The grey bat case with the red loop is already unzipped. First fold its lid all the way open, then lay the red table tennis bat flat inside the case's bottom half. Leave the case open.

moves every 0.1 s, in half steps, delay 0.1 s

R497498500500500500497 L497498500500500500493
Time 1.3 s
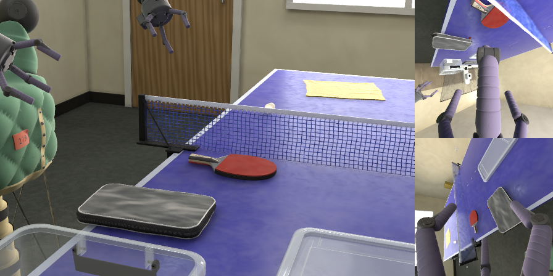C518 R421562529588547494471544415102e323462559 L473557662541558429577521561102e384462704

R503504500498496501500 L496502488502506493500
R510512500494490502491 L492512469510518483481
R522526499488482504500 L488526442518532470500
R532538496483474507491 L482538417525546457483
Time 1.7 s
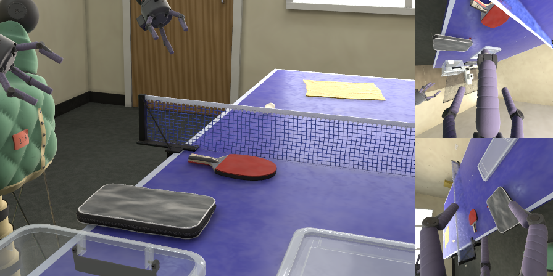C518 R422563529588548497474541413093e325463557 L472559658540558428582513556083e385463704

R539548496478468511500 L477548400531556448500
R542554497477466512494 L475552392534562441483
R542556497475464510500 L473554388535566440500
R540558498475464510493 L474556390535566440483
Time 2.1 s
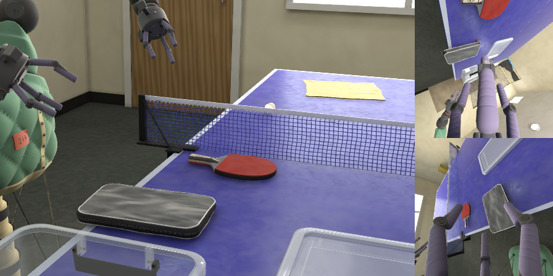C518 R429572528585553506488529405082e334467547 L469567642534559427594480527059e391466701

R538558497475464510500 L474558390535566440500
R538560497475464510494 L475560392534564438484
R536560498475464510500 L475562392534566438500
R536560498475464510494 L477564393534566438483
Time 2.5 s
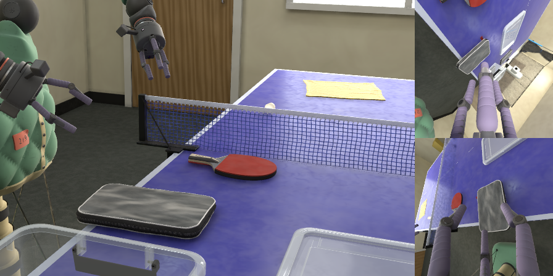C518 R435581528579559515507516402071e343472539 L466577625528563428585448488035e398472695

R533560498475464510500 L475566394534566438500
R530562498475464510496 L476568396534564438488
R529564499475464510500 L477570398534564438500
R526564498475464510500 L477570400534564438500
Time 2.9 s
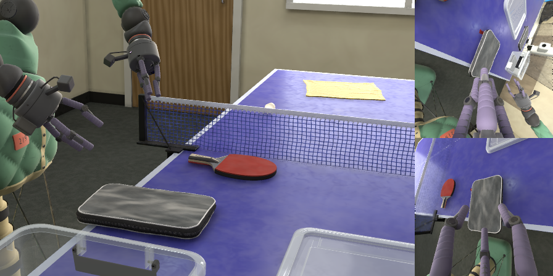C518 R440592527572566522525504403062e352478532 L462588608524568431553431451016e402480686

R524566500475464510500 L479574404537564438500
R522568499477464512500 L480578408537564438500
R517568500475464510500 L482584411534566438500
R514568499475464510500 L484590417534566438500
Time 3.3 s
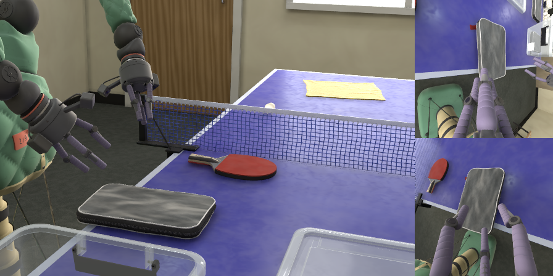C518 R444602527563573526544495410062e361485527 L460600593524573436508433426016e404491675

R511566502477466509500 L485594429534562441500
R508564501478468511500 L486594443532558445500e498590440
R504554502481472509500 L491584460527550453500e500574453
R501542502485478506500 L494568478522540462500e510556463
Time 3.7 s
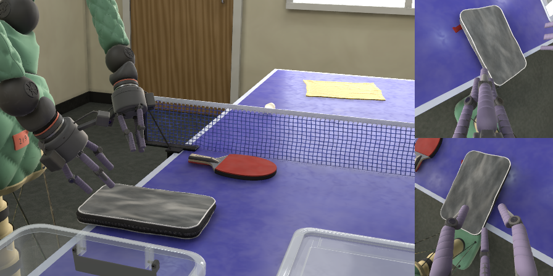C518 R446613527554580528560488421062e368491524 L457615583526576441465450421016e404504665

R500528503490484503500 L499548491514528472500e511538477
R500514503494492502500
hold
R498498501
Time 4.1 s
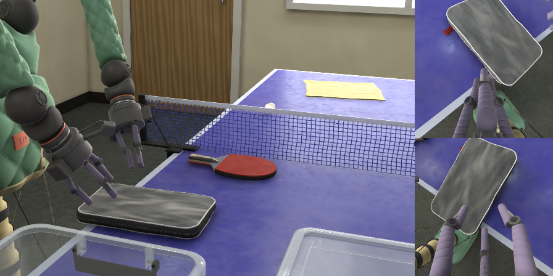C518 R446617527550582528565485426062e370493523 L457621581528577442450460423016e405509662

hold
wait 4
R496494505 L497494502
hold
hold
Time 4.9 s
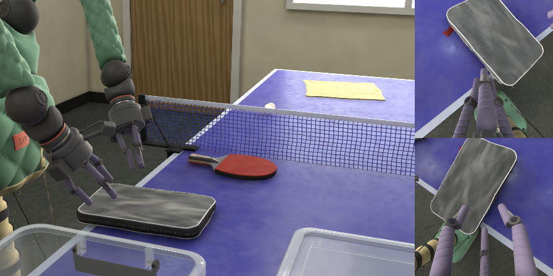C518 R446617527550582528565485426062e370493523 L457621581528577442450461423016e405509662

R498494504
hold
hold
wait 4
R498518504 L496516498
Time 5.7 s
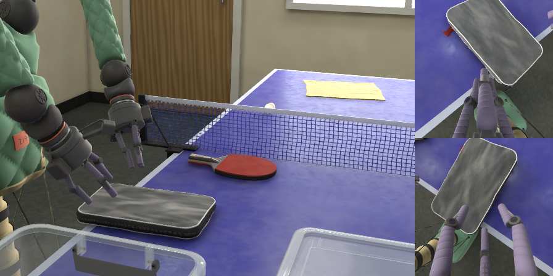C518 R446616527550582528565485426062e370492523 L457621581528577442450461423016e405509662

R499536506 L495536494
R500554510 L493554490
R503556510 L493558488
R503546518 L492548486
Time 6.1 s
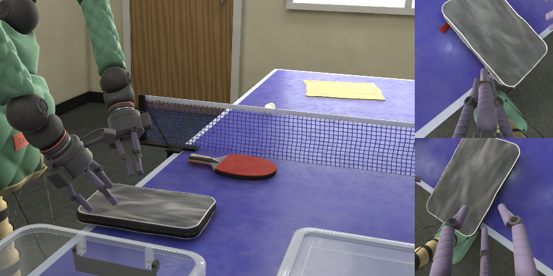C518 R446623528550582528565485426062e373498522 L457628579528577442450460423016e407514660

R503530520 L491530484
R503510520 L492514486e511512482
R501498514 Le512504486
R501486509497500500500
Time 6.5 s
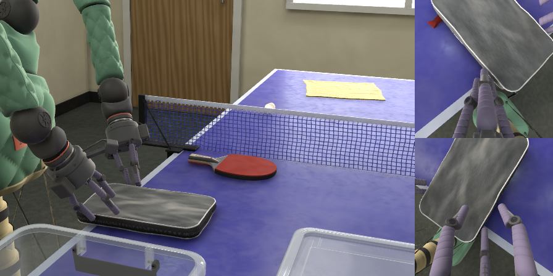C518 R447627530550582528565485426063e374501523 L456632577528577443450461423015e408516657

R500476510497500500500
R501456514494500499500
R503436520492500499500 L498498501e512496496
R504418529489500498500 L500498503e515494497
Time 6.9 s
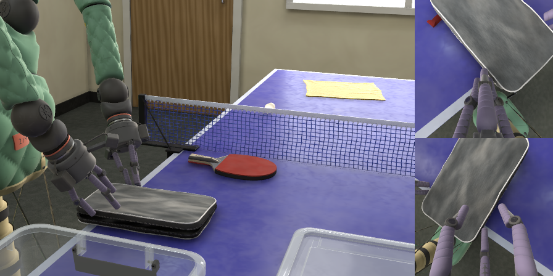C518 R447622531551583525565482426063e373496525 L456632577528577443450461423015e409516657

R508404541486500498500 Le516494495
R510396555483502497500 L499498506
R515392568483502497500 L499500506
R517396581484502499500 L499502508
